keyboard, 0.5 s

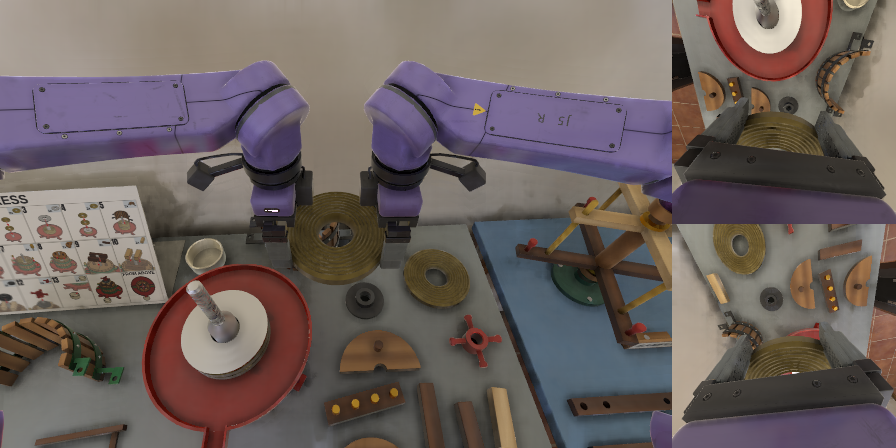R 78 398 295, 1 100 0, 0 0 -100, 94. L -77 398 296, -2 100 0, 0 0 100, 94. Base. Head 0 52. Camera 760, 0 79 62, 100 0 0

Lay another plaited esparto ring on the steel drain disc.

B 0 0 1.0
